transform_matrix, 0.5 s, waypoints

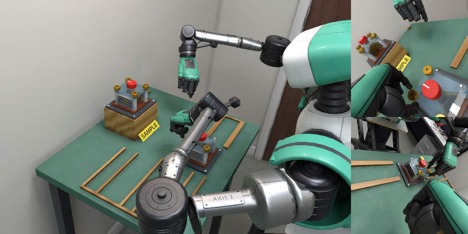R 534 -201 102, 1 1 -100, -61 79 0, 0, tips 21 44 80, 18 48 125, 6 44 74, -10 40 66, -23 39 60. L 436 16 79, 3 -2 -100, -88 47 -3, 17, tips 15 -25 124, 15 -69 125, 6 -44 75, -10 -40 66, -22 -39 59. Base. Camera 127 748 709, 36 -74 -57, -87 -48 8
right matrix: -0.794 -0.608 0.009 0.534 -0.608 0.794 0.007 -0.201 -0.012 0.000 -1.000 0.102; gripper: 0.000; thumb: 0.021 0.044 0.080; index: 0.018 0.048 0.125; middle: 0.006 0.044 0.074; ring: -0.010 0.040 0.066; little: -0.023 0.039 0.060
left matrix: -0.472 -0.881 0.028 0.436 -0.881 0.472 -0.021 0.016 0.005 -0.035 -0.999 0.079; gripper: 0.017; thumb: 0.015 -0.025 0.124; index: 0.015 -0.069 0.125; middle: 0.006 -0.044 0.075; ring: -0.010 -0.040 0.066; little: -0.022 -0.039 0.059
base: 0.000 0.000 0.000

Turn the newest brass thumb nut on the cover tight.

right matrix: -0.794 -0.608 0.001 0.534 -0.608 0.794 0.004 -0.201 -0.003 0.002 -1.000 0.103; index: 0.017 0.048 0.125; ring: -0.010 0.040 0.067; little: -0.022 0.039 0.061
left matrix: -0.480 -0.877 0.025 0.436 -0.877 0.480 -0.019 0.016 0.005 -0.031 -1.000 0.079; gripper: 0.008; thumb: 0.015 -0.030 0.124; index: 0.015 -0.062 0.126; ring: -0.010 -0.041 0.066; little: -0.021 -0.039 0.059
base: 0.001 0.000 0.000
